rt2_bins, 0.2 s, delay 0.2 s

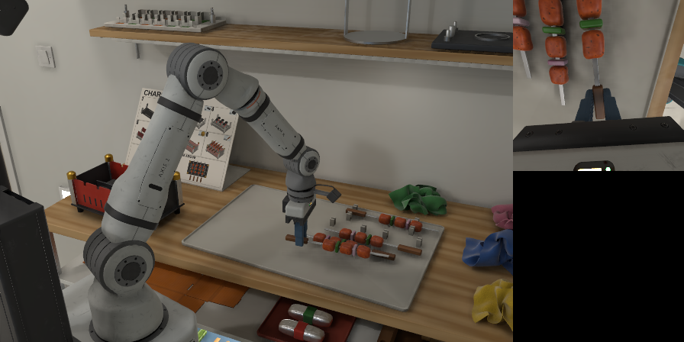R 518 -132 908, 0 0 -100, -96 -28 0, 15. Base. Camera -457 -775 1638, 71 57 -42, 61 -79 -3

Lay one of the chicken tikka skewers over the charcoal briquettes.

0 112 160 139 128 127 155 255 128 128 128
